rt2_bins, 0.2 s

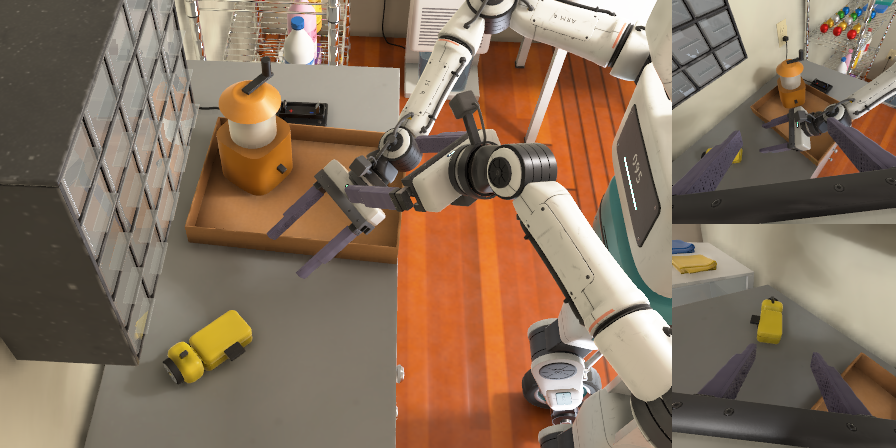R 663 -3 109, 70 50 -50, 62 -78 8, 82. L 504 35 382, 54 -54 -64, -70 -71 0, 128. Camera 542 760 1215, 3 -60 -80, -100 -6 0

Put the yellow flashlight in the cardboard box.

0 131 151 122 121 135 130 92 128 128 128 128 128 128 1
